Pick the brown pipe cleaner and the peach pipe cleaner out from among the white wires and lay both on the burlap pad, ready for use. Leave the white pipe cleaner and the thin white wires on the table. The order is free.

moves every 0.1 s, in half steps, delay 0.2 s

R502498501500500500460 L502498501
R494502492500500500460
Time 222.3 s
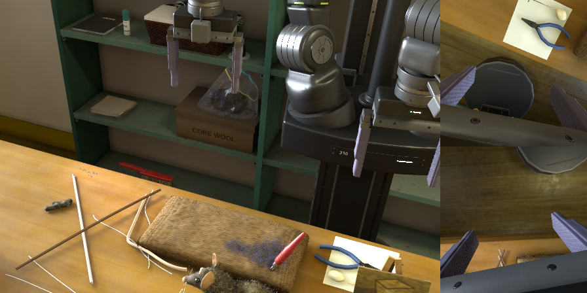C534 R494612469500600500598500479110e546534535 L575624413500600500402500521110e635540470

R481508479500502500460
R464514459500510500500
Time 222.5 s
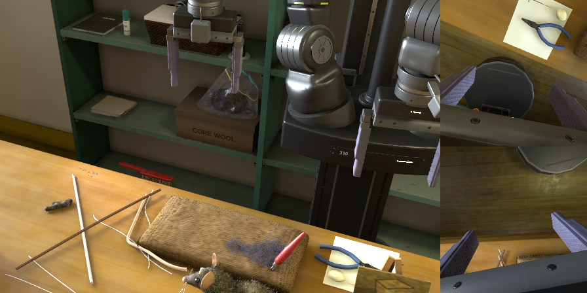C534 R494612469500600500598500479110e546534535 L575624412500600500402500521110e635540470

R449520440500520500460
R440526429499526502460 L502500501
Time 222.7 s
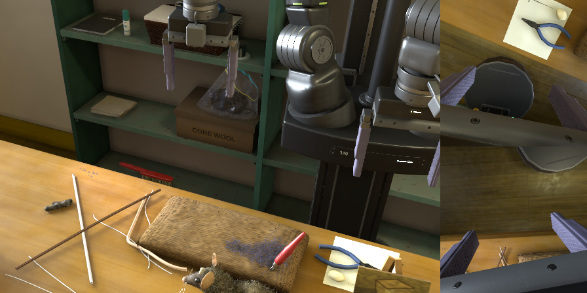C534 R491614465501600500597500478104e543534533 L575624413500600500402500521110e635540470

R437528427499530502460
R437530427499530502460
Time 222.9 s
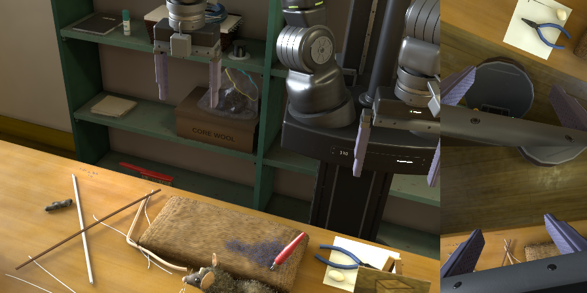C534 R485616458501600501595499469086e535535527 L575624412500600500402500521110e635540470

R437534427499532502460
R438536425499532502460
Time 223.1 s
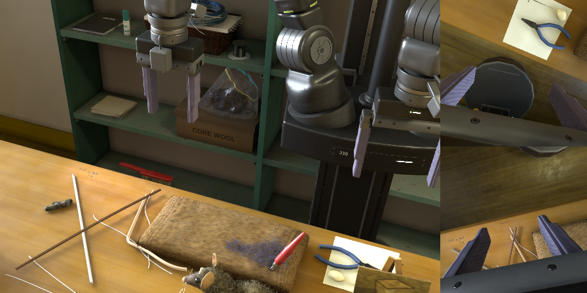C534 R477620450501600501591499458068e526537521 L575625412500600500402500521110e635540470

R438540428497530503466
R441546431499530504500
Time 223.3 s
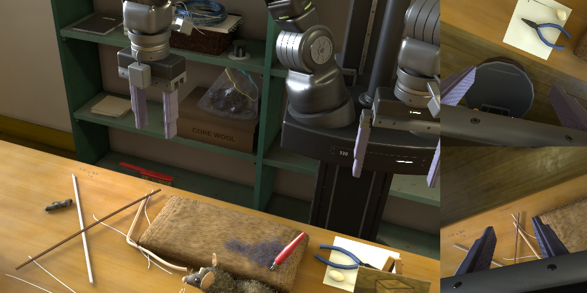C534 R470624442501600501585499448050e516542514 L575625412500600500402500521110e635540470

R443550435499530504500
R452550443499524502500
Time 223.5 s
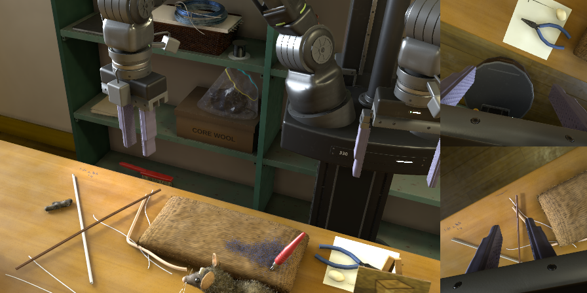C534 R463629434501600501579500438032e509548507 L575625412500600500402500521110e635540470

R463546455499516502500
R475532473
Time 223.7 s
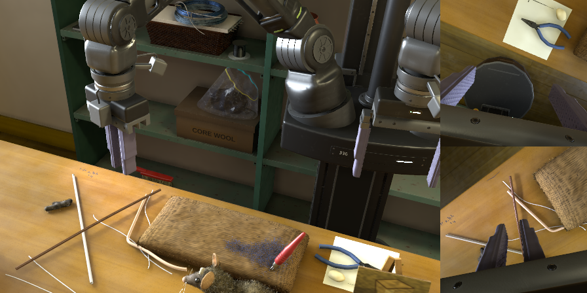C534 R456636425501600501571500429021e501558496 L575625412500600500402500521110e635540470

R491510489497502503500
hold
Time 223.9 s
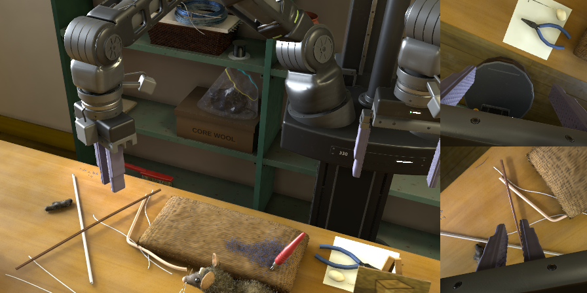C534 R453640422501600501568500427021e499561493 L575625412500600500402500521110e635540470

hold
R502498501
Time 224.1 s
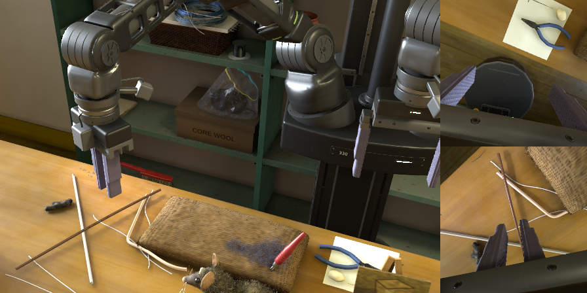C534 R453640421500600500568500427021e499562492 L575625412500600500402500521110e635540470

hold
hold
R503496503
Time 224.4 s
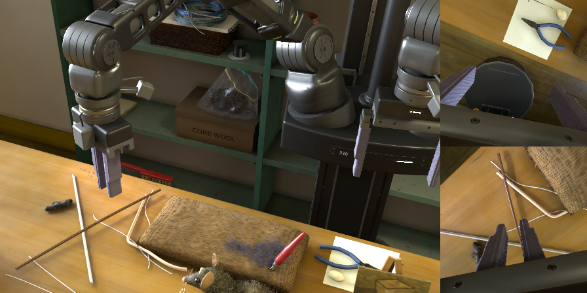C534 R453640421500600500568500427021e499562492 L575625412500600500402500521110e635540470

hold
R503496503
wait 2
R504520501
R504544501500498500500
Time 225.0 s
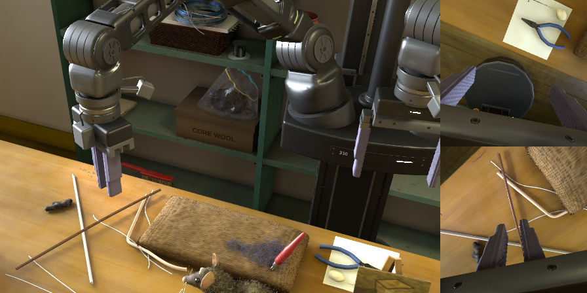C534 R453640422500600500568500427021e499562492 L575625412500600500402500521110e635540470

R504558501
R504556501500498500500
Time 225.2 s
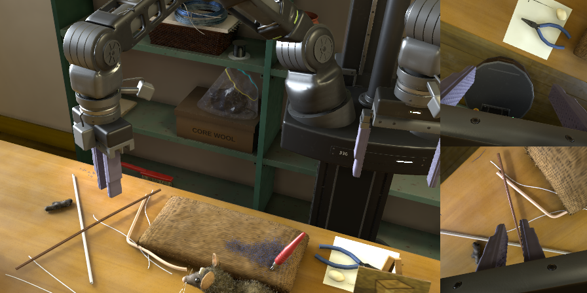C534 R453642422500600500568500427021e499562492 L575625413500600500402500521110e635540470

R503544503e487516500
R503528503
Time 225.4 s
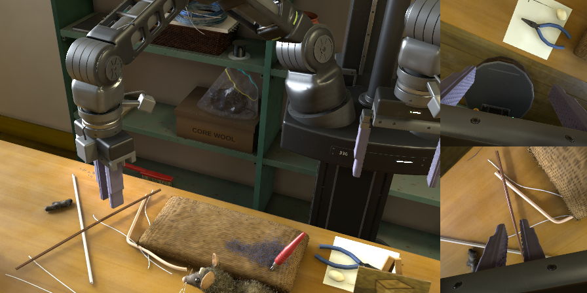C534 R453649421500600500569500427021e498563492 L575625412500600500402500521110e635540470

R503512503
hold
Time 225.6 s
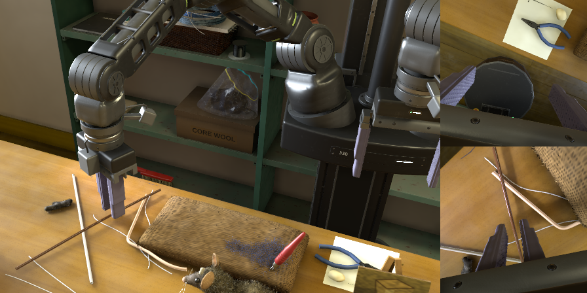C534 R453654421500600500569500428021e496565492 L575625412500600500402500521110e635540470

hold
R502498501500500500480
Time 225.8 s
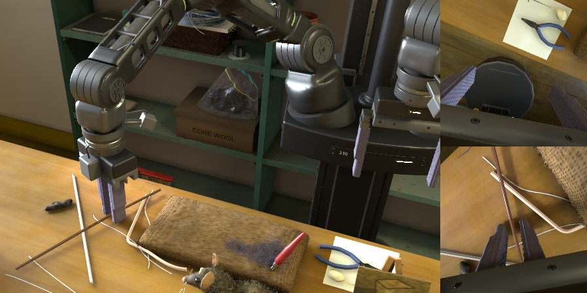C534 R453656422500600500569500428021e496566492 L575625413500600500402500521110e635540470

hold
hold
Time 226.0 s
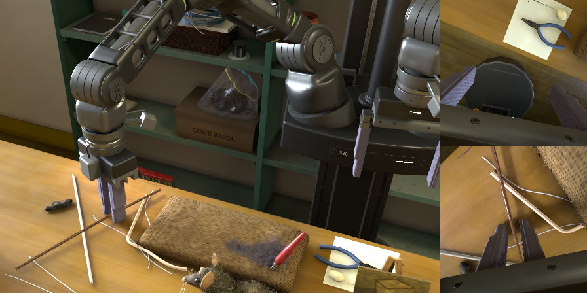C534 R453656422500600500569500428021e496565492 L575625412500600500402500521110e635540470

hold
hold
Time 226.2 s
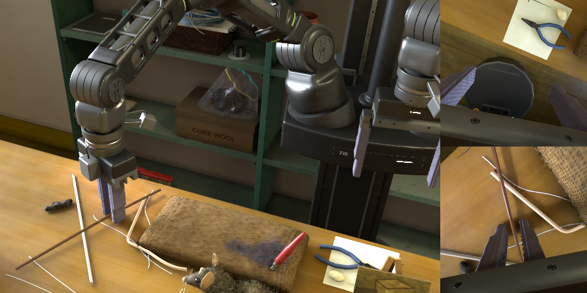C534 R453656422500600500569500428021e496566492 L575625412500600500402500521110e635540470

hold
hold
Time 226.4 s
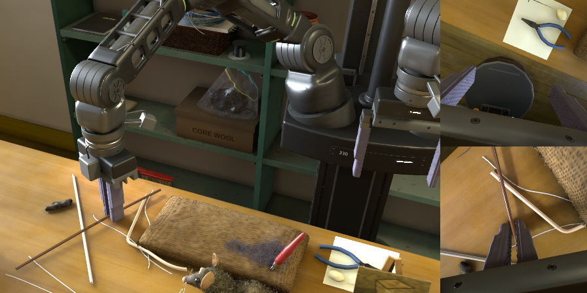C534 R453656422500600500569500428006e496566492 L575625412500600500402500521110e635540470

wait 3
R503474503
R504452501
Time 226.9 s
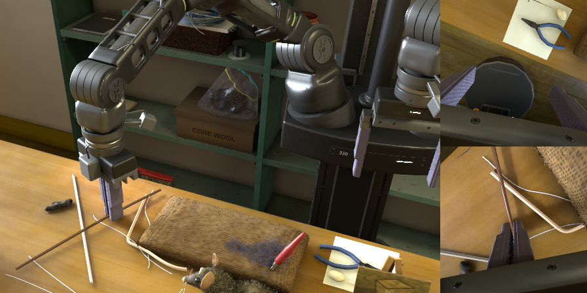C534 R453656422500600500569500428005e496566492 L575625412500600500402500521110e635540470

R515432497500508500500
R530428496500520500500
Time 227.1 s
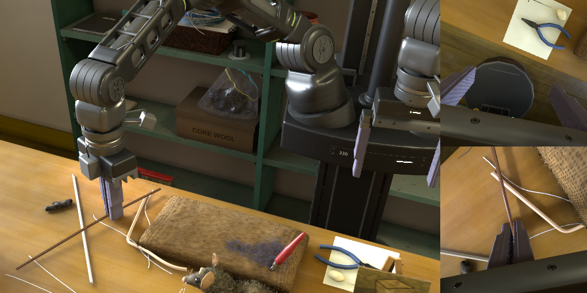C534 R453654422500600500569500428005e496565492 L575625412500600500402500521110e635540470

R546444492500530500500
R562468490500534500500
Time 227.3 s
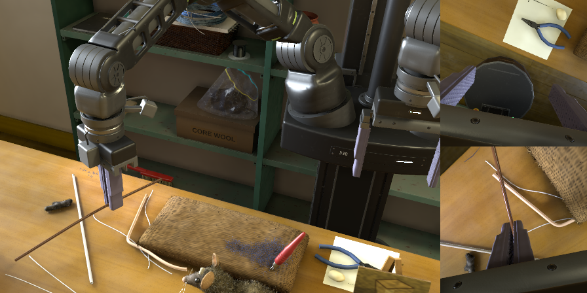C534 R454647421500600500567500426005e498563492 L575625413500600500402500521110e635540470

R567486489500536500500
R570496489500536500500
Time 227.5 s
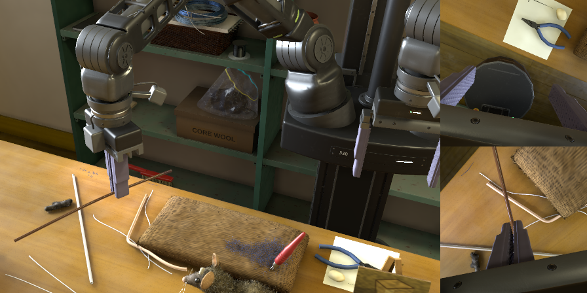C534 R459641420500600500559500419005e501559493 L575625413500600500402500521110e635540470

R571498488498536499500
R571498488500538497500
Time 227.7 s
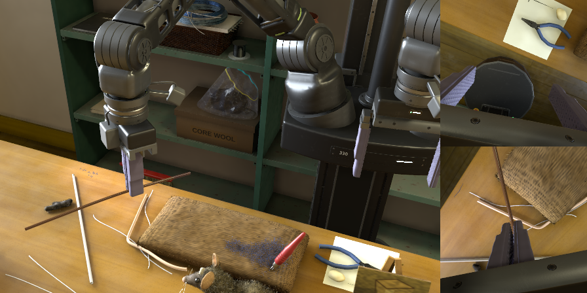C534 R468639419499600500544500410005e505555494 L575625412500600500402500521110e635540470

R569498488501538498500
R569498488500536500500
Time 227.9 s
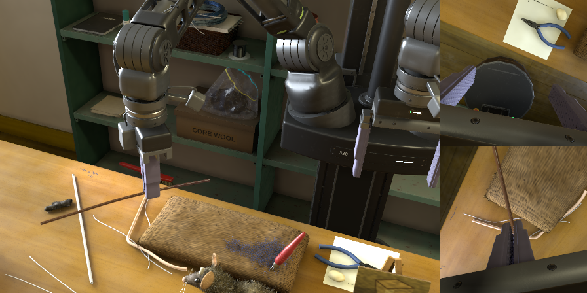C534 R476639417500600500531500405005e507553494 L575625412500600500402500521110e635540470

R570498489500536500500
R571498488500538500500
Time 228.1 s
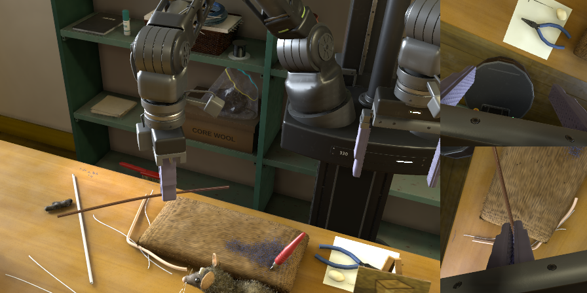C534 R481639416500600500520500402005e508552494 L575625413500600500402500521110e635540470

R570498486500538500500
R570496486500536500500e510496495
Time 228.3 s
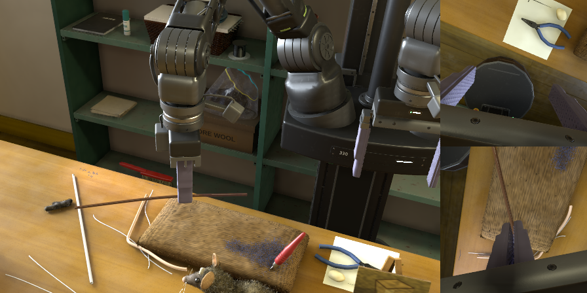C534 R491639414500600500503500400005e512550493 L575625413500600500402500521110e635540470

R570496489500536500500
R570500489500536500500
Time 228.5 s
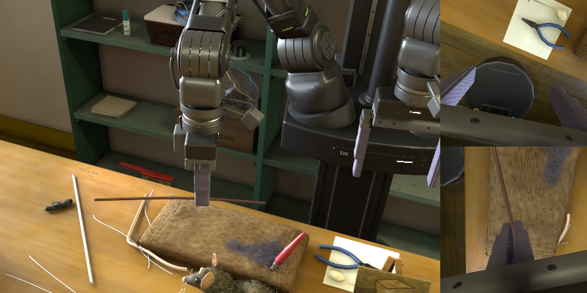C534 R496639413500600500492500400005e513549493 L575625412500600500402500521110e635540470

R573512486498530499500
R567524489498522499500
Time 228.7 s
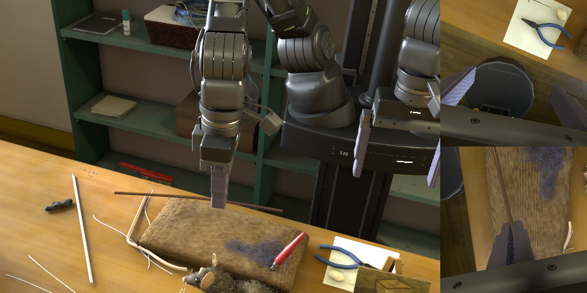C534 R504639411500600501479501402005e514549492 L575625412500600500402500521110e635540470

R543530493500512500500
R518532497500504500500
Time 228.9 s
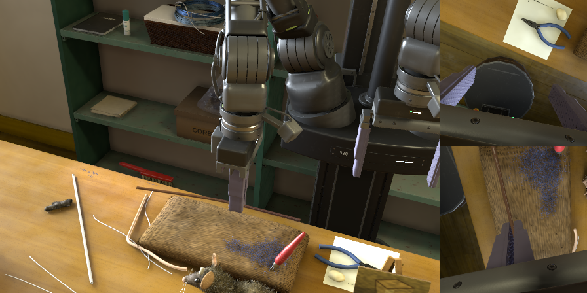C534 R511640410500600500467500406005e515549491 L575625413500600500402500521110e635540470

R504520501
hold
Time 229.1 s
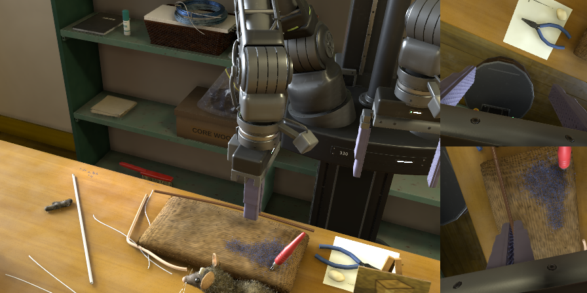C534 R517644409500600501462500407005e516549489 L575625412500600500402500521110e635540470

hold
hold
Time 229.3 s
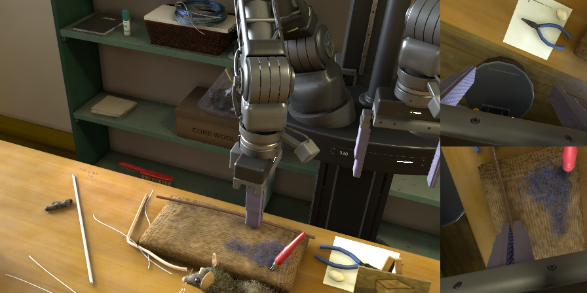C534 R517647409500600500462500408005e516550488 L575625412500600500402500521110e635540470

R502498501500500500512
hold
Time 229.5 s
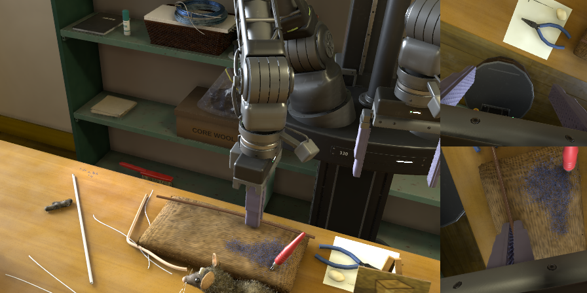C534 R517647409500600500462500408005e516550488 L575625413500600500402500521110e635540470

hold
hold
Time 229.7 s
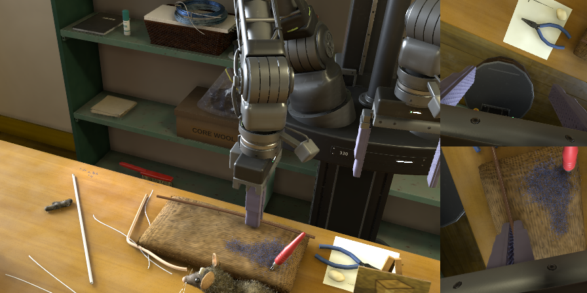C534 R517647409500600500462500408006e516550488 L575625412500600500402500521110e635540470

hold
hold
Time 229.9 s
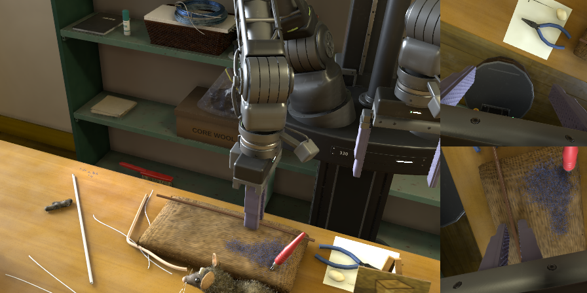C534 R517647409500600500462500408017e516550488 L575625412500600500402500521110e635540470

R499478502
R493458502500502500500
R475458505500514500500
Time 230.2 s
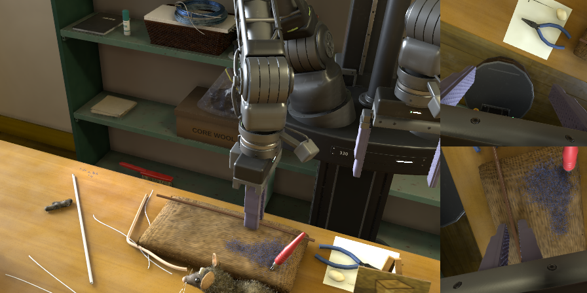C534 R517646409500600500462501408017e516550488 L575625412500600500402500521110e635540470

R459468507500526500500
R454484508500534500500
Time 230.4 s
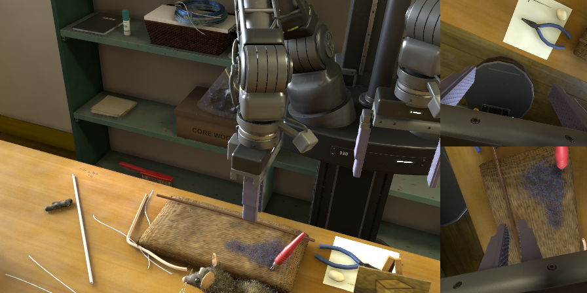C534 R514640409500600500458500409017e516548490 L575625413500600500402500521110e635540470

R454494508499536502500
R457498507500536500500
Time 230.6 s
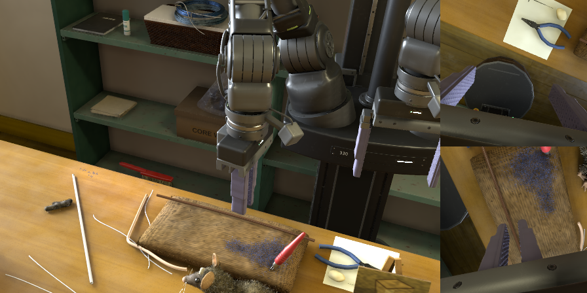C534 R510638409500600500450500414017e516548491 L575625413500600500402500521110e635540470

R455496506500536500500
R455498506500536500500
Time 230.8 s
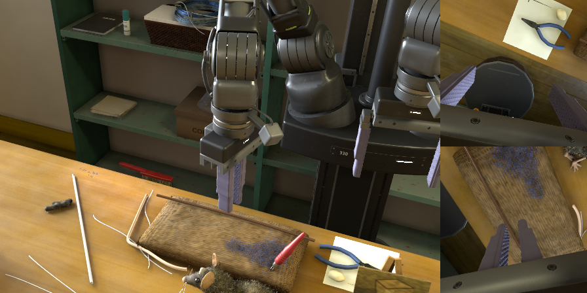C534 R505638410500600500438500421017e516548492 L575625412500600500402500521110e635540470

R457498507500538500500
R457500507502538501500
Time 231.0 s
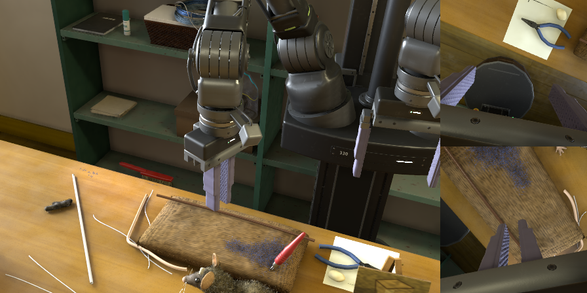C534 R500638411501600500428500431017e515549491 L575625412500600500402500521110e635540470

R457498507500536503500
R457498507499536502500
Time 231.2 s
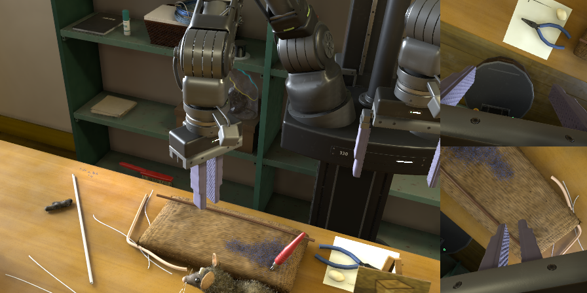C534 R495638411501600500418501442017e514549491 L575625412500600500402500521110e635540470

R454498508499536502500
R457500507500536500500
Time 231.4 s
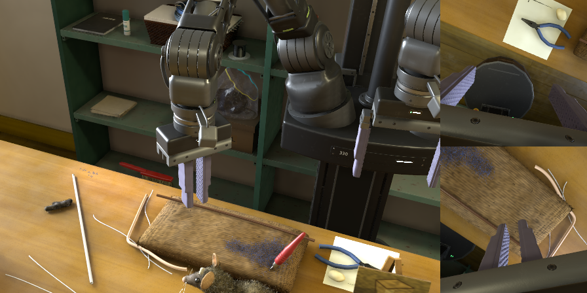C534 R490638412500600500411500454017e513550491 L575625412500600500402500521110e635540470

R457500507500536500500
R457500507500536500500
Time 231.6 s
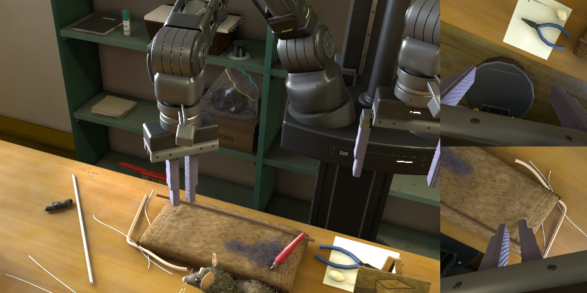C534 R485638413500600500406500467017e513551491 L575625413500600500402500521110e635540470

R457502507500536500500e484516494
R455502506499536502500
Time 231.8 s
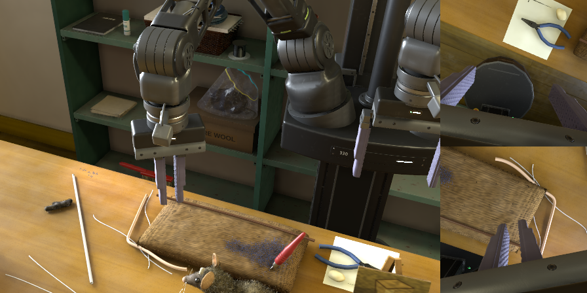C534 R480639413500600500402501480017e512552490 L575625412500600500402500521110e635540470

R454502508499536502500
R451502508500530500500
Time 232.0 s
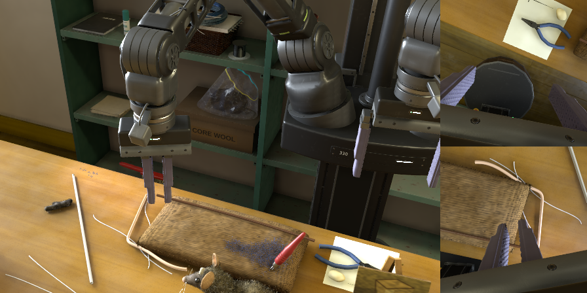C534 R475639414501600500400501494017e510553489 L575625412500600500402500521110e635540470

R448504508500522500500
R466502505
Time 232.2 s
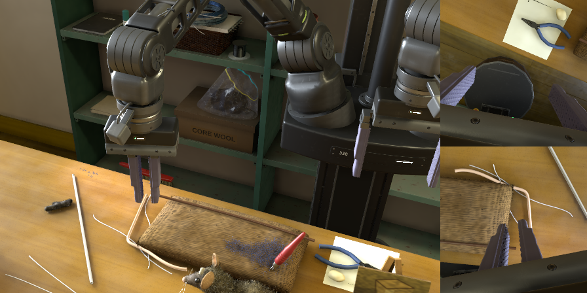C534 R469640415501600500400501507017e509555489 L575625413500600500402500521110e635540470

hold
R502496501500500503500
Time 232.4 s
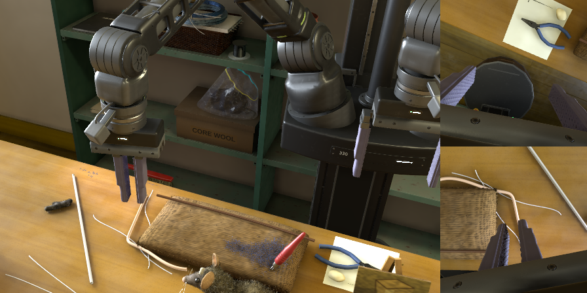C534 R463640415501600500401501515017e507557487 L575625412500600500402500521110e635540470

hold
R503498503500500500500
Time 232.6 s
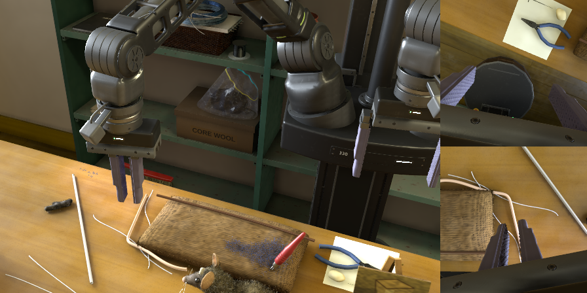C534 R463640415501600500401501515017e506558487 L575625412500600500402500521110e635540470

hold
R502502501
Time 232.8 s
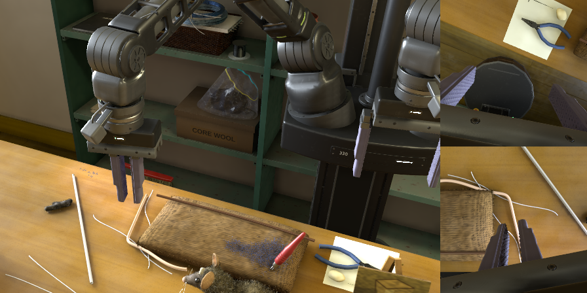C534 R463640415500600500401500515017e507557487 L575625412500600500402500521110e635540470

R502522501
R502546501
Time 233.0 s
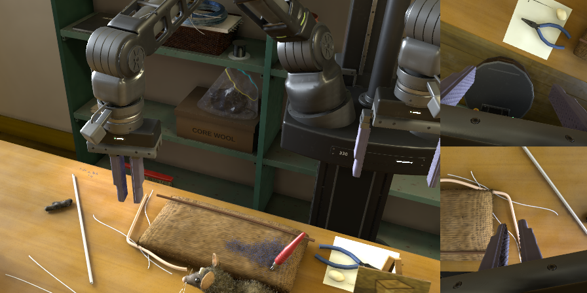C534 R463640415500600500401500515017e507557487 L575625412500600500402500521110e635540470

R503558503500502500500
R504560501
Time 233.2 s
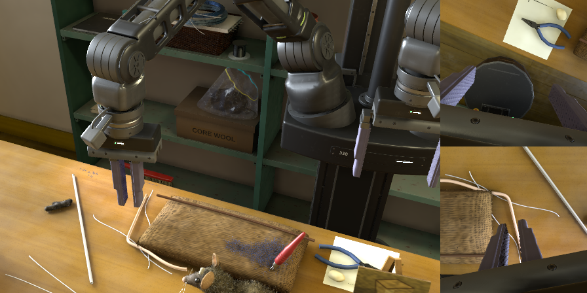C534 R463644415500600500401500515017e506558486 L575625413500600500402500521110e635540470

R503546500
R503530500
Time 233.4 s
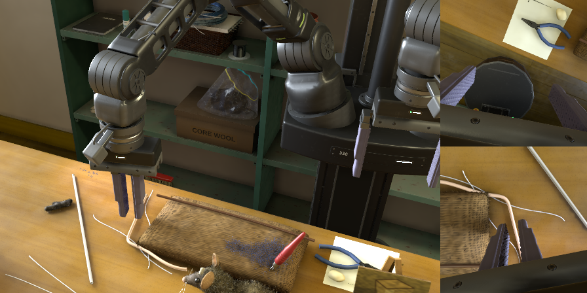C534 R463651415500600500401500515017e505559485 L575625412500600500402500521110e635540470

R502512501
hold
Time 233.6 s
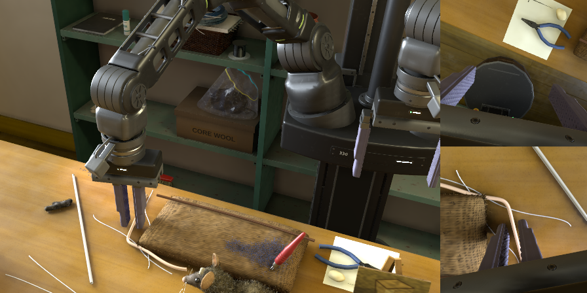C534 R463656415500600500401500515017e505561484 L575625412500600500402500521110e635540470

hold
R503498503500500500484
